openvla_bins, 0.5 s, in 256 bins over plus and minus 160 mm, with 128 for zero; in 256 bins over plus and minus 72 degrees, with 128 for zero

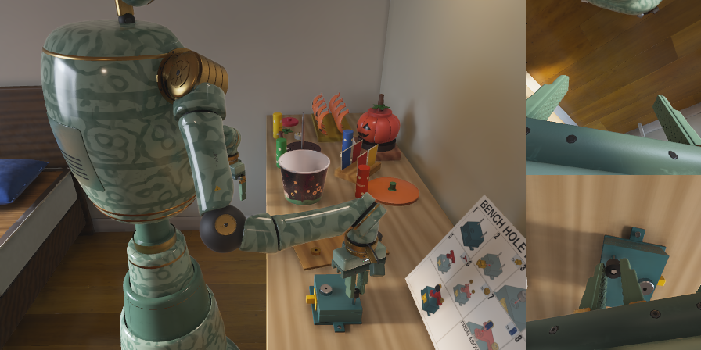R 213 265 927, 2 88 47, -91 21 -35, 18. L -114 58 1457, 3 88 48, -72 -31 62, 110. Base. Camera 773, -3 -88 -48

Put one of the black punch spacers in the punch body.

128 145 137 128 128 128 38 128 128 128 128 128 128 255 128 128 128
